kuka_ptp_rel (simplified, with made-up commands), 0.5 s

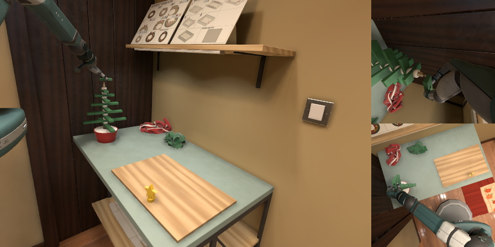R joints -61 25 101 -2 -61, 401 572 384, 71 19 -68, -27 96 0, 12, tips 15 27 124, 16 63 126, 6 45 63. Torso joints 756. Base. Camera 413 -659 520, 35 88 -30, 93 -35 8

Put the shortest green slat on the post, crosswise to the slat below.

PTP_REL {A1 -1.51, A2 2.46, A3 -2.92, A4 0.34, A5 0.16}
GRIP(0.0)
